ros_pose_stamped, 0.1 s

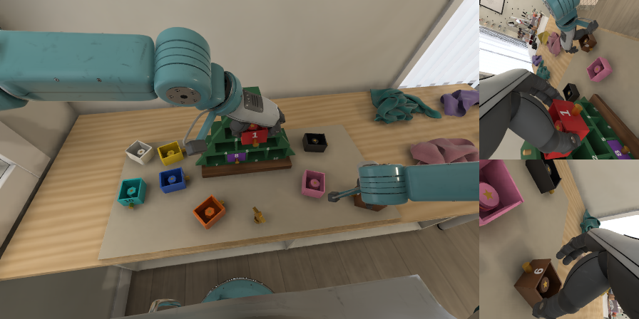R 359 -393 832, -18 -43 -88, 92 -39 0, 76, tips 15 1 125, 21 92 125, 5 92 126. L 450 -75 1005, 39 -2 -92, 0 100 -2, 53, tips 15 -13 124, 21 -81 125, 4 -82 125. Base. Camera 157 -8 1312, 59 -7 -81, -12 -99 0
right_pose: {position: {x: 0.3587, y: -0.3933, z: 0.8316}, orientation: {x: 0.808, y: 0.537, z: -0.200, w: 0.134}}
right_gripper: {position: 0.0763}
right_thumb: {thumb_x: 0.0152, thumb_y: 0.0010, thumb_z: 0.1246}
right_index: {index_x: 0.0213, index_y: 0.0924, index_z: 0.1254}
right_middle: {middle_x: 0.0046, middle_y: 0.0923, middle_z: 0.1256}
left_pose: {position: {x: 0.4504, y: -0.0752, z: 1.0051}, orientation: {x: -0.002, y: 0.980, z: -0.011, w: 0.199}}
left_gripper: {position: 0.0532}
left_thumb: {thumb_x: 0.0151, thumb_y: -0.0133, thumb_z: 0.1242}
left_index: {index_x: 0.0208, index_y: -0.0813, index_z: 0.1254}
left_middle: {middle_x: 0.0039, middle_y: -0.0817, middle_z: 0.1254}
base: {forward: 0.0000, left: 0.0000, turn_left: 0.000}

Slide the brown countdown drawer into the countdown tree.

right_pose: {position: {x: 0.3588, y: -0.3936, z: 0.8318}, orientation: {x: 0.808, y: 0.538, z: -0.200, w: 0.135}}
right_gripper: {position: 0.0766}
right_thumb: {thumb_x: 0.0153, thumb_y: 0.0008, thumb_z: 0.1245}
right_index: {index_x: 0.0213, index_y: 0.0926, index_z: 0.1254}
right_middle: {middle_x: 0.0046, middle_y: 0.0924, middle_z: 0.1256}
left_pose: {position: {x: 0.4674, y: -0.0752, z: 1.0047}, orientation: {x: -0.002, y: 0.980, z: -0.012, w: 0.199}}
left_gripper: {position: 0.0381}
left_thumb: {thumb_x: 0.0161, thumb_y: -0.0267, thumb_z: 0.1229}
left_index: {index_x: 0.0212, index_y: -0.0726, index_z: 0.1246}
left_middle: {middle_x: 0.0047, middle_y: -0.0775, middle_z: 0.1246}
base: {forward: 0.0000, left: -0.0001, turn_left: 0.000}
